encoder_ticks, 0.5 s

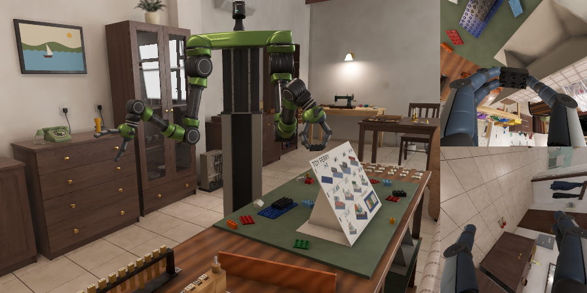R joints 44 7 120 0 -109 1, 467 -592 1056, 61 -60 -52, 36 -38 85, 126, tips 0 -75 146, 12 74 147, -12 74 147. L joints 4 21 114 -45 -109 -105, 592 334 1096, 35 5 -93, -12 99 1, 41, tips 0 29 145, 12 -29 146, -12 -29 146. Torso joints 682. Base. Camera 1843 134 1350, -97 -14 -20, -13 99 -3
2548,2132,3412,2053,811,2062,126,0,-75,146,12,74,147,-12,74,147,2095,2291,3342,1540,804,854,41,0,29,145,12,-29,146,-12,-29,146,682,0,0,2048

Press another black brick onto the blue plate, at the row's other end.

2548,2132,3412,2054,811,2061,126,0,-75,146,12,74,147,-12,74,147,2010,2272,3230,1578,881,767,26,0,5,136,12,-6,139,-12,-6,139,682,0,0,2048
